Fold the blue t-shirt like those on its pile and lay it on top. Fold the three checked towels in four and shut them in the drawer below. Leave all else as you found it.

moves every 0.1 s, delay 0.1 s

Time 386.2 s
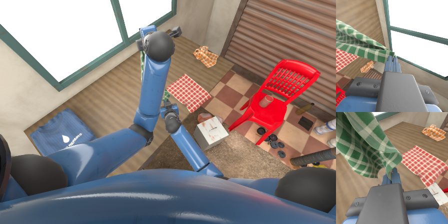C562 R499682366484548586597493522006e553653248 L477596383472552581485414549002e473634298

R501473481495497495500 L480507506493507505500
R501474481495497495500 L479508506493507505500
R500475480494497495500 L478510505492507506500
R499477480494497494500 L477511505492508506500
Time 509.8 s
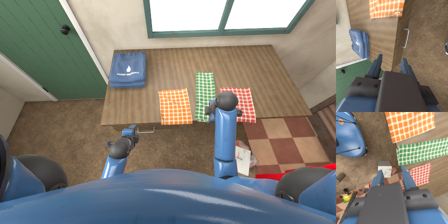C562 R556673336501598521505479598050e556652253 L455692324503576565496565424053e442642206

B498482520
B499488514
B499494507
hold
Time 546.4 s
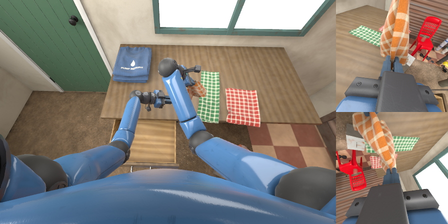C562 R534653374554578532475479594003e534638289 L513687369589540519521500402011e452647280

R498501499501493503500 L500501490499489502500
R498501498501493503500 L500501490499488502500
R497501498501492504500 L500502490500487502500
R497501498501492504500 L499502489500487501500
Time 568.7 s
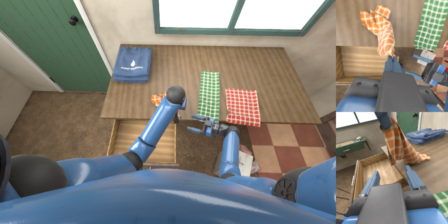C562 R533699341408520534535500594073e560652255 L513675351507595531598500478003e465648273

R496499504500496499500 L500499499500503500500
hold
hold
hold
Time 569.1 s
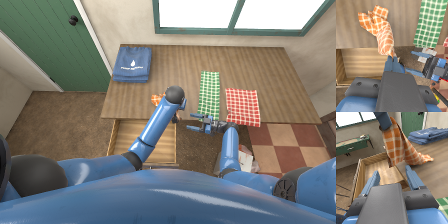C562 R532699342407521531531500595073e561652257 L513675351507595531597500475003e465648272

L500500500
hold
hold
hold
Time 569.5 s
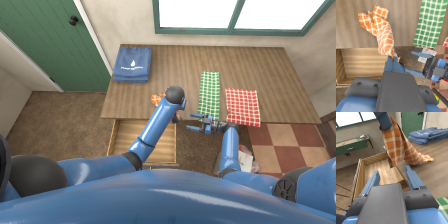C562 R532699342407521531532500595073e561652257 L513675351507595531597500475003e465648272

hold
hold
hold
hold
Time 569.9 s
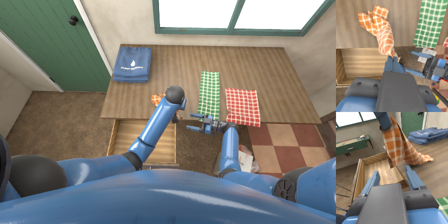C562 R532699342407521531532500595073e561652257 L513675351507595531597500475003e465648272

hold
R499500497500503501500
R498500494500506501500
R498500492501508500500
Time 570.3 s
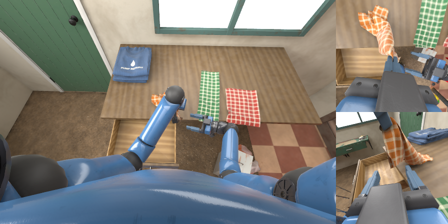C562 R532699341409520535536500593073e559652253 L513676351507595530597500475003e465648272

R498499492501509500500
R498499493500510501500
R497500494500511501497
R497500496500511500500
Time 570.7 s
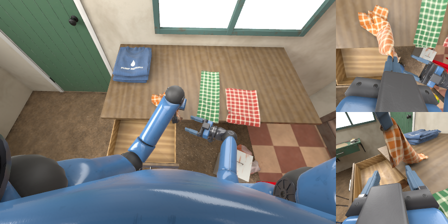C562 R531699338415520548549500587073e555653242 L513675351507595531597500475003e465648273

R497500497501512500500
R496500498501513501500
R495500498501514501500
R496499500501514501500
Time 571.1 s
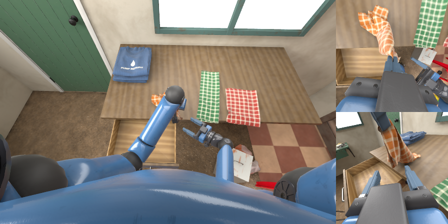C562 R529699337426519564565500576070e552652231 L513675351507595531597500475003e465648272

R496499501500514501500
R496500502500514501500
R496500503501514501497
R495500505501511500500
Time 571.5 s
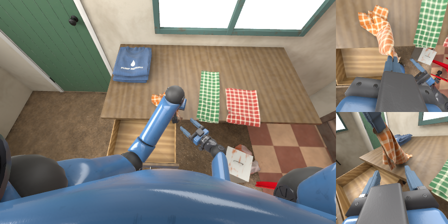C562 R527699338441517579580500560070e553650223 L513675351507595531597500475003e465648273

R493502508500507500500
R493503511500505500500
R493503512500504500500
R493502512
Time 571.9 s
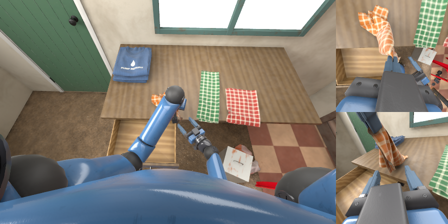C562 R524700342448517584585500553070e556651224 L513675351507595531597500475003e465648272

R493502511
R493502510
R493502510
R494501509
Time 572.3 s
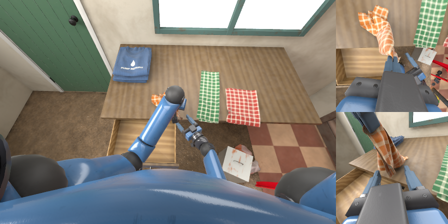C562 R521701347448517584585500553067e557651229 L513675351507595531597500475003e465648272

R495501508
R496501507
R497501506
R498501504
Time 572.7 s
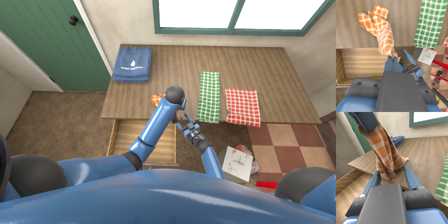C562 R520702350448517584585500553067e557652232 L513675351507595531597500475003e465648272

hold
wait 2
R499499501500500500493
R499498502500500500485
R499498502
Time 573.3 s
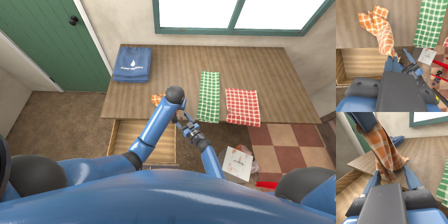C562 R519702351448517584585500553066e557652233 L513675351507595531597500475003e465648273

R499499501
R499499500
hold
hold
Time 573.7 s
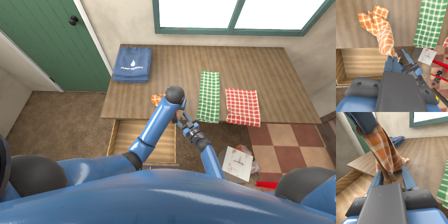C562 R519701352448517584585500553052e557652233 L513675351507595531597500475003e465648272

R500500500500500500485
hold
hold
hold
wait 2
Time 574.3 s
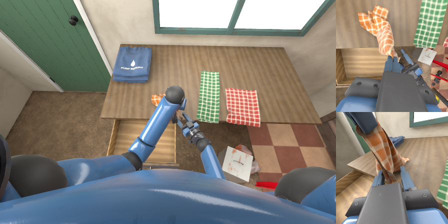C562 R519701352448517584585500553037e557652233 L513675351507595531597500475003e465648272

R500500500500501500484
hold
hold
hold
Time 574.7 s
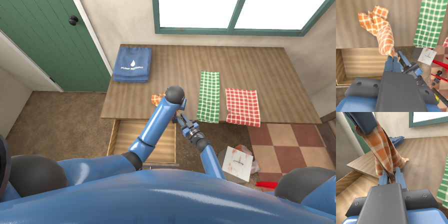C562 R519701352449517584585500552021e557652233 L513675351507595531597500475003e465648272

R500499499500499500490
R500499500500499500490
R500500500500500500496
R500500500
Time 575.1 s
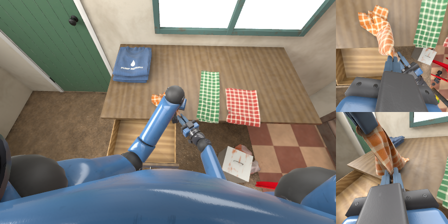C562 R519701352448517584585500553007e557652233 L513675351507595531597500475003e465648272

hold
hold
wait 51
R499495499500500498500 L497495499499499498500
R499489499500499495500 L495490499498497496500
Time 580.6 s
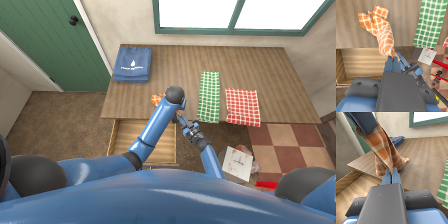C562 R519701352449518584585499552007e557652232 L513675351508595530597499476003e464648272

R499486499500499494500 L494487500498496495500
R500485499500499494500 L494486499498496494500
R499484499500498494500 L493486499498495494500
R498483499500498493500 L492486499497495494500
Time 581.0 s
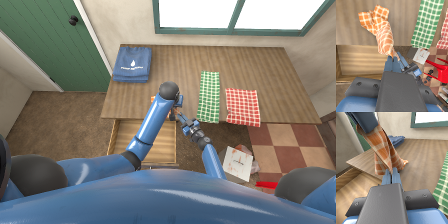C562 R518694351449523583584491554007e557651229 L510669351515595528598490483003e463648273

R498482499500498493500 L492485499497495493500
R498482499500498492500 L492484499497494492500
R498482499500498491500 L491485499496493492500
R498481498500498491500 L491485499496493492500
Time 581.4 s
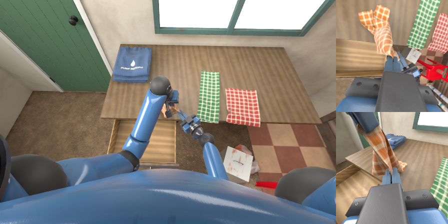C562 R517686351449529581580482557007e558651226 L506662350523594525597478493003e461648275

R498480498500497491500 L491485499496493491500
R498481499500497491500 L490485499496493491500
R497481499500498490500 L490486499496493491500
R497481498500498489500 L490486499496492490500
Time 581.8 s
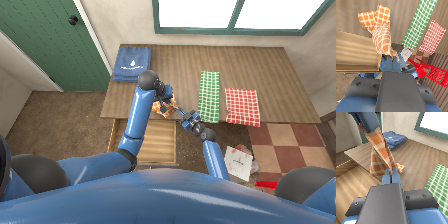C562 R516678350451537579575471560007e559651225 L502656350533592522594465505003e458648276

R497481498500497489500 L489487499496492490500
R497481498500497490500 L489487498496492490500
R497480498500497489500 L489487498496492489500
R496480499500497489500 L490487499496492489500
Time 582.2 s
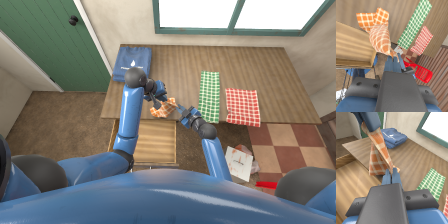C562 R515669349455545577566459563007e560651226 L497650349545587521585451518003e455649276

R496479499500497489500 L490487499495491489500
R496479498500497489500 L490487499495491489500
R496480498500497489500 L490488499496492490500
R496480499500497488500 L490488499496492490500
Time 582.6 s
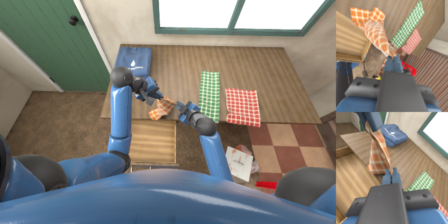C562 R514660349459552575555449566007e560652231 L493645349556580522573440532003e451649275

R496480498500498488500 L490488498495491489500
R496480498500498489500 L490489499495491489500
R495480498500497490500 L490490499496492489500
R495480499500497489500 L491490499496492490500
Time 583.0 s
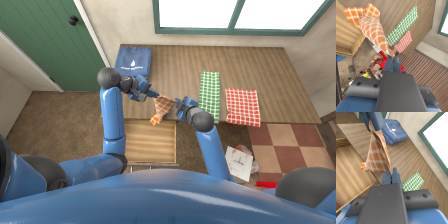C562 R512652348466559574543440567007e558653238 L488640348565572525557432546003e448650273

R495481499500497489500 L491490499496492490500
R495482498500497490500 L492490499496492490500
R495483498500498490500 L492491498496492490500
R495482499500498490500 L493491499496492491500
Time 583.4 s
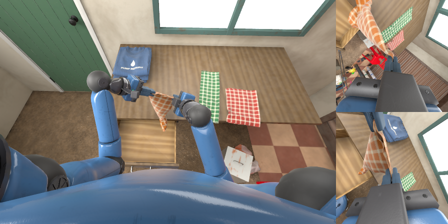C562 R510644347473564572531434569007e554653246 L484636348572563529540428556003e446650270

R495483499500497491500 L493492499497493491500
R496484498500498491500 L494492499497493491500
R496485498500498491500 L494492499497493492500
R495486499499498492500 L494493499497494493500
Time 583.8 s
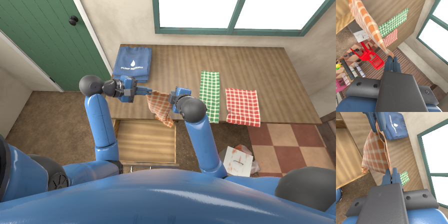C562 R508637346480567572518431570007e549652254 L482632347577555534524427564003e445651267

R496487499500498493500 L494494499497495493500
R496488499500498493500 L495494499497495493500
R496489499500498493500 L496494499497495494500
R496489499500499494500 L496495499498495494500
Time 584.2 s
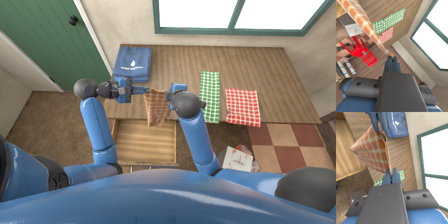C562 R506631346485569571509430570007e544650261 L480629347579548537512428568003e445651264

R497490499500499495500 L496496499498495494500
R497492499500499495500 L497496499498496496500
R498495499500499497500 L499497500499498498500
L499499500
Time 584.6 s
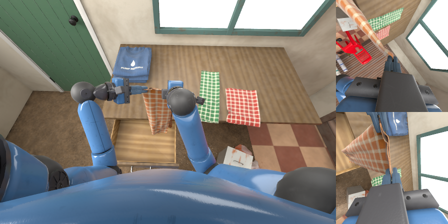C562 R504628346489570571503429571007e541649264 L478628347580544541503429571003e445652262

L500500500
hold
hold
hold
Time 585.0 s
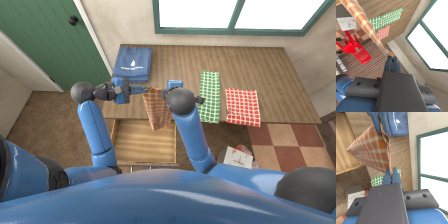C562 R504628346489570571503429571007e541649264 L478628347580544541503429571003e445652262

hold
hold
hold
hold
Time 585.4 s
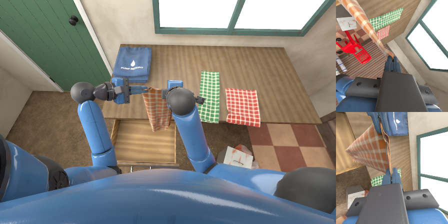C562 R504628346489570571503429571007e541649264 L478628347580544541503429571003e445652262

hold
hold
hold
hold
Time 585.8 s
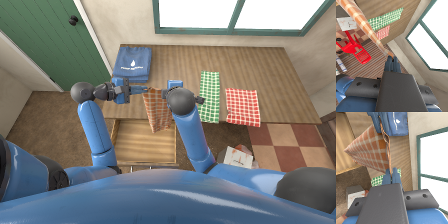C562 R504628346489570571503429571007e541649264 L478628347580544541503429571003e445652262

hold
hold
hold
hold
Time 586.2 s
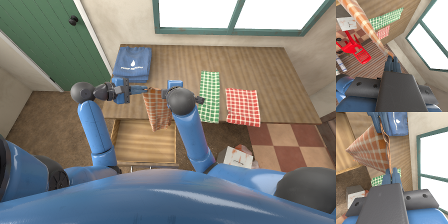C562 R504628346489570571503429571007e541649264 L478628347580544541503429571003e445652262

hold
hold
hold
hold
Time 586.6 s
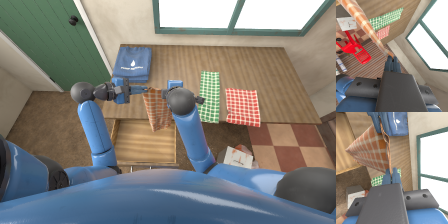C562 R504628346489570571503429571007e541649264 L478628347580544541503429571003e445652262

hold
hold
hold
hold
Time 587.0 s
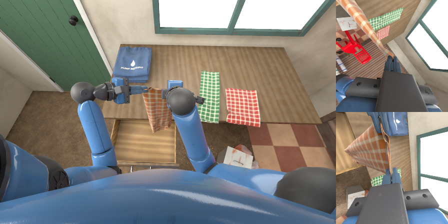C562 R504628346489570571503429571007e541649264 L478628347580544541503429571003e445652262

hold
hold
hold
hold
